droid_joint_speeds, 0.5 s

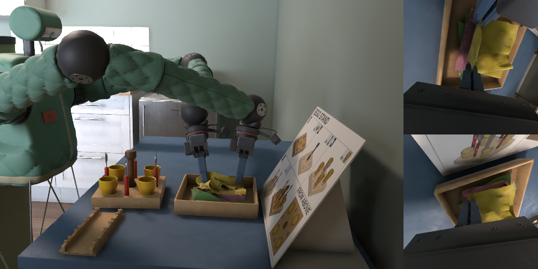R joints 113 28 -123 84 -74 88 42, 874 -209 49, -11 -29 -95, 12 -95 28, 3. L joints 104 13 -105 97 88 -51 97, 775 -226 48, 25 -39 -88, 12 -89 43, 2. Torso joints 462. Base. Camera 994 -1276 419, -21 95 -22, 98 22 2

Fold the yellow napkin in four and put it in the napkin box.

[0.05, -0.02, -0.02, 0.02, -0.04, 0.06, 0.03, 0.95, 0.01, 0.04, 0.04, 0.02, 0.05, 0.03, -0.04, 1.00, 0.002, 0.000, 0.000, 0.000]
